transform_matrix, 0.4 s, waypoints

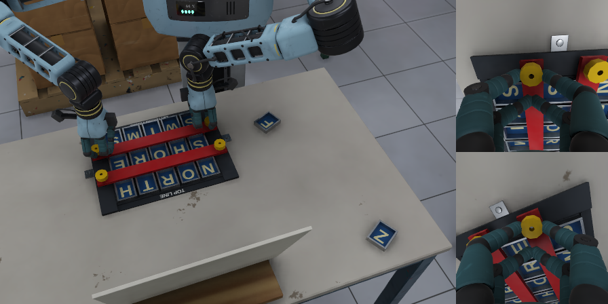R 361 -266 42, 0 0 -100, -100 7 0, 20, tips 18 -18 130, 19 18 131, -19 5 126, -19 -5 126. L 274 -23 40, 0 0 -100, 97 25 0, 20, tips 19 17 130, 19 -19 130, -19 -5 125, -19 5 125. Base. Camera 1066 32 900, -63 1 -78, 1 100 0
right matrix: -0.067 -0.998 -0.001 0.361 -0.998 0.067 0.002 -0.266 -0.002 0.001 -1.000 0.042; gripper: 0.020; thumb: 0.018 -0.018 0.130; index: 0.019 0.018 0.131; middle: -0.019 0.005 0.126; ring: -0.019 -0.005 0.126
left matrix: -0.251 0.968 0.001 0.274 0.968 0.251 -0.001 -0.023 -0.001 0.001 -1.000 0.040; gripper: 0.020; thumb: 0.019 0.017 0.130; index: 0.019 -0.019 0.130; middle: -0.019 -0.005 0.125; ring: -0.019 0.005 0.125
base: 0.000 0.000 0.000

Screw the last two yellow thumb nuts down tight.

right matrix: -0.926 -0.379 0.001 0.375 -0.379 0.926 0.005 -0.277 -0.003 0.004 -1.000 0.043; gripper: 0.005; thumb: 0.019 0.014 0.113; index: 0.019 -0.027 0.099; middle: -0.019 -0.024 0.104; ring: -0.019 0.024 0.105
left matrix: 0.755 0.656 0.000 0.255 0.656 -0.755 0.008 -0.015 0.005 -0.006 -1.000 0.042; gripper: 0.005; thumb: 0.019 -0.011 0.115; index: 0.019 0.024 0.100; middle: -0.019 0.022 0.105; ring: -0.019 -0.022 0.105
base: 0.000 0.000 0.001
